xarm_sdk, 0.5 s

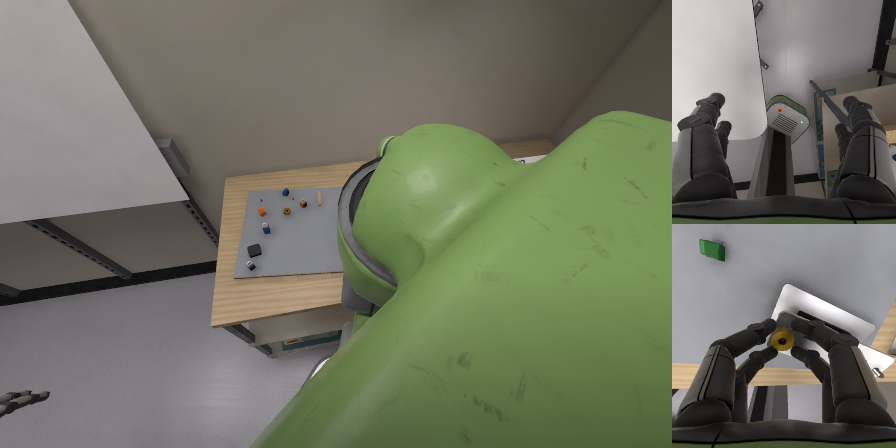R 228 -558 119, 0 -1 -100, -73 -68 0, 15, tips 19 -15 147, 18 15 147, -18 15 147, -18 -16 147. L 515 322 202, 0 0 -100, 52 -85 0, 126, tips 18 74 147, 18 -74 147, -18 -74 147, -18 74 147. Base. Head -56 55. Camera 73 -60 777, 32 -48 -82, -83 -56 0
right.set_servo_cartesian([228.3, -558.1, 118.5, 180.0, -0.4, -47.3])
right.set_gripper_position(98)
right.move_thumb(18.6, -15.1, 146.7)
right.move_index(18.4, 15.5, 146.7)
right.move_middle(-18.4, 15.5, 146.5)
right.move_ring(-18.4, -15.8, 146.8)
left.set_servo_cartesian([514.9, 322.2, 201.6, 179.9, -0.1, 31.3])
left.set_gripper_position(850)
left.move_thumb(18.4, 74.0, 146.6)
left.move_index(18.4, -74.1, 146.5)
left.move_middle(-18.4, -74.1, 146.5)
left.move_ring(-18.4, 74.1, 146.5)
base.move(0.0, 0.0, 0.0)
head.move(-56.1, 55.0)

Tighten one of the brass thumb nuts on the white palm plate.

right.set_servo_cartesian([228.7, -557.6, 119.0, 180.0, 0.2, -50.7])
right.set_gripper_position(0)
right.move_thumb(18.6, -6.6, 146.8)
right.move_index(18.4, 6.4, 146.8)
right.move_middle(-18.4, 7.4, 146.6)
right.move_ring(-18.4, -6.5, 147.0)
left.set_servo_cartesian([514.9, 322.2, 201.6, 179.9, -0.2, 31.3])
base.move(0.1, 0.0, 0.0)
